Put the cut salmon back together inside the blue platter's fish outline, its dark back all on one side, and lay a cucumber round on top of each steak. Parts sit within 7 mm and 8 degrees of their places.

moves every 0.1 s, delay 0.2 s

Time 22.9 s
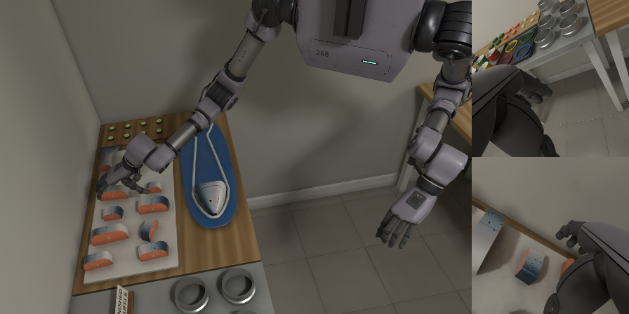C542 R387729456500600500400500495096t515466609i528627610m505628610r482628607l456620588e470670510 L596716412500600500581500558096t515512623i526395624m505394625r484394622l460398603e645661501

B505481532
hold
hold
hold
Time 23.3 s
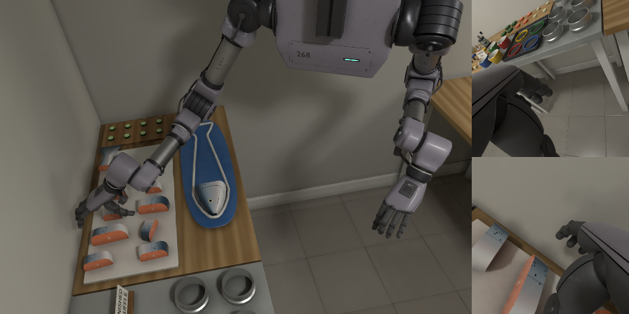C542 R381728435500600500402500483096t515466609i528627610m505628610r482628607l456620588e459670502 L594716419500600500573500568096t515512623i526395624m505394625r484394622l460398603e634661511

hold
hold
hold
R500501500
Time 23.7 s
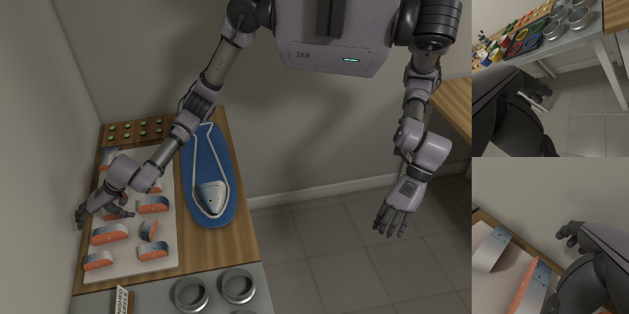C542 R382728436500600500401500483096t515466609i528627610m505628610r482628607l456620588e460670502 L594716418500600500573500568096t515512623i526395624m505394625r484394622l460398603e635661510

R500504500
R500510499
R500519499
R500527499
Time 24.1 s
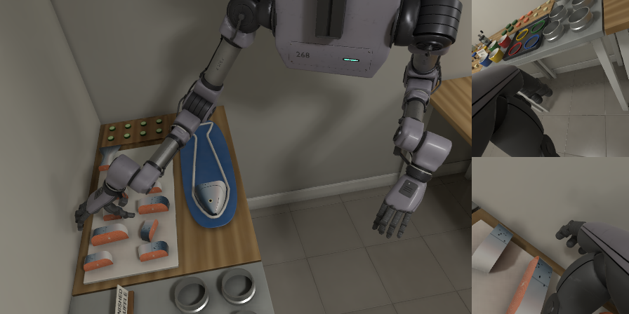C542 R382730436500600500401500483096t515466609i528627610m505628610r482628607l456620588e460670501 L594716418500600500573500568096t515512623i526395624m505394625r484394622l460398603e635661510

R500530499
R501530499t500502501i500497502m500499501r500499501l501498503
R501522499t500504505i499494505m500495504r500495504l501495505
R500514499t500504505l501495505
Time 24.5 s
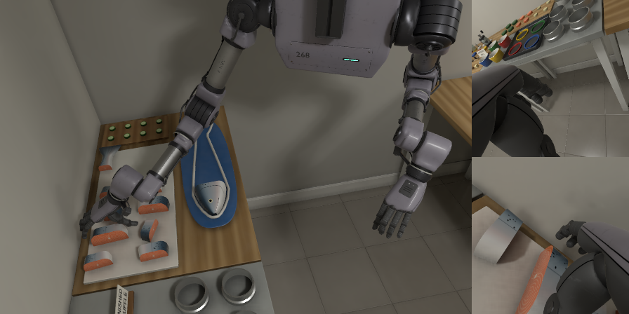C542 R382744435500600500401500483096t515467610i528625611m505627611r482627607l456619590e462671495 L594716418500600500573500568096t515512623i526395624m505394625r484394622l460398603e635661510

R500506500t500504505i499495504m500495504r500495504l501496504
R500502500t500505503i500499500m500496504r500496504l501496504
Rt500505502m500495503r500496503l501495504
Ri500501499m500495504r501495504l501495504
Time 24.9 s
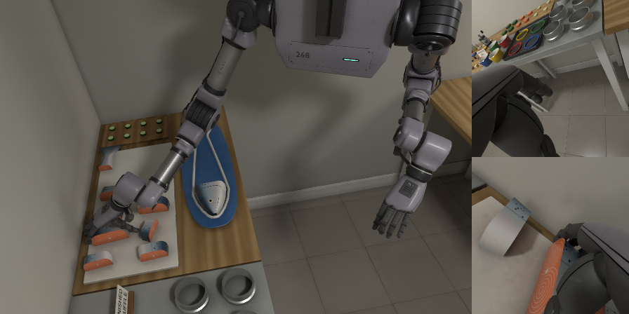C542 R382746435500600500401500483096t515472616i528621615m505621616r482621612l458614595e463671492 L594716418500600500573500568096t515512623i526395624m505394625r484394622l460398603e635661510

Rm500495504r501495504l501495503
Rt500501500i500501500m500501500r501495503l501495503
Rt500503501m500502498r501494503l501496503
Rt500504502r501494503l501497503
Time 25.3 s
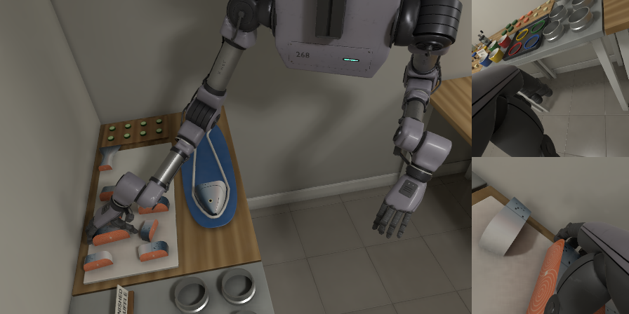C542 R382746435500600500401500483096t515477618i528622614m505617620r483615617l459606600e463671492 L594716418500600500573500568096t515512623i526395624m505394625r484394622l460398603e635661510

Rl501496503
Rr500496502l501495503
Rt500501500r500496502l501496502
Rr500496502l501497502
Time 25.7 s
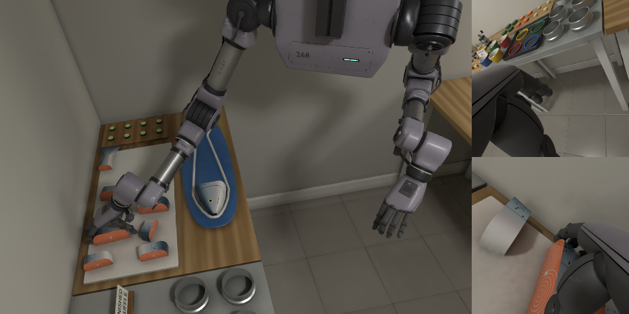C542 R382746435500600500401500483096t515480619i528622614m505620617r484608620l461601604e463671492 L594716418500600500573500568096t515512623i526395624m505394625r484394622l460398603e635661510

Rr500497501l500499501
Rt500502502r500495500
Rt500504503r500495500
Rt500506503r500495500l501497501
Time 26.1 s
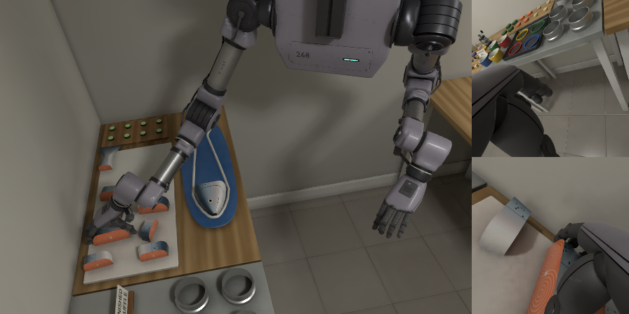C542 R382746435500600500401500483096t516481620i528622614m505620617r484603622l461598605e463671492 L594716418500600500573500568096t515512623i526395624m505394625r484394622l460398603e635661510

Rt499508503r500495500l501495502
Rt500503501r500495500l501495502
Rt500506502i500497502m500498501r498516495l496517490
Rt500511503i500494503m500496501
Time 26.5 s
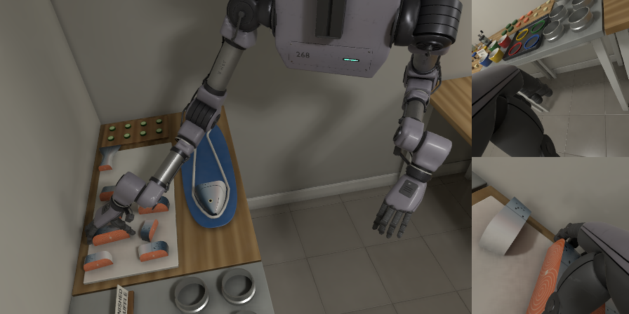C542 R382746435500600500401500483096t515488623i528622614m505620617r485597622l463590609e463671492 L594716418500600500573500568096t515512623i526395624m505394625r484394622l460398603e635661510

Rt500518504i500491504m500495502
Rt500518503m500494501
Rt501517503i499490505m500491503r500500501l499503498
Ri499489505m500490503r500498502l500501499
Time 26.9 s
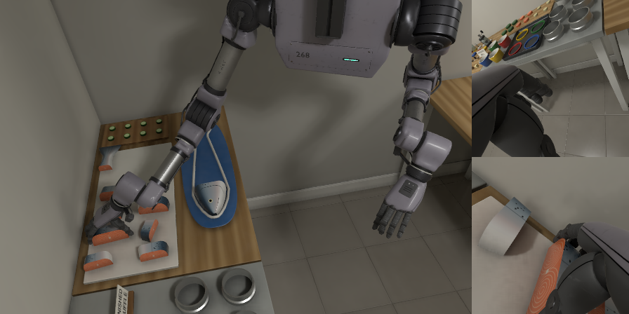C542 R382746435500600500401500483096t515495625i528619615m505619618r483614617l459606600e463671492 L594716418500600500573500568096t515512623i526395624m505394625r484394622l460398603e635661510

Rt501512502
Ri500491504
hold
hold
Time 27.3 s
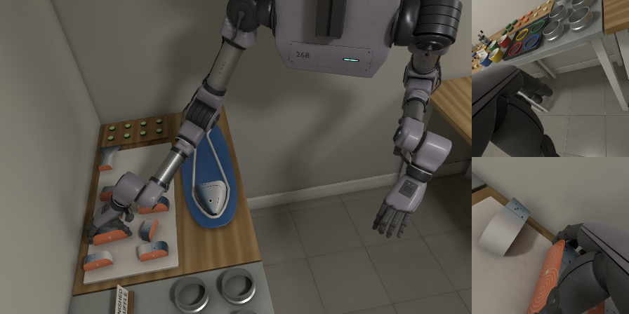C542 R382746435500600500401500483096t515497625i527616617m505616619r483612619l459607599e463671492 L594716418500600500573500568096t515512623i526395624m505394625r484394622l460398603e635661510

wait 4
R500497500
R500491500
R499478500t501512502i500493503
R499466500
R503463502
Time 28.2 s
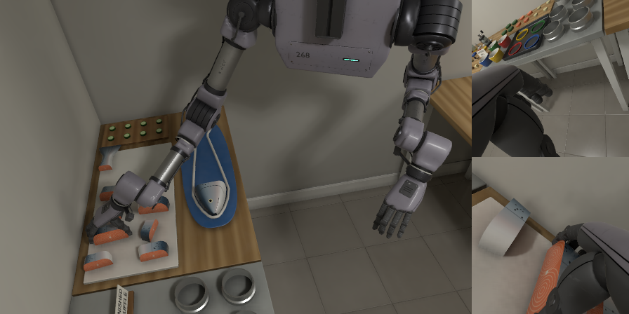C542 R382742435500600500401500483096t515497625i527616617m505615619r483612619l459607599e463671495 L595716418500600500573500568096t515512623i526395624m505394625r484394622l460398603e635661510

R509468506i500494502
R521479513
R532490520
R543498527500501499500
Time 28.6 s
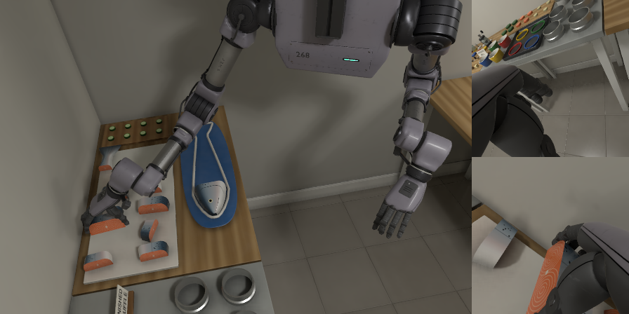C542 R385730437500600500401500483096t515497625i527616617m505615619r483612619l459607599e462671506 L594716418500600500573500568096t515512623i526395624m505394625r484394622l460398603e635661510

R546500529
R549500530500501500500i501494503m499494502
R549500530500501500500i501494503m499494502
R550501530i501494503m499494502
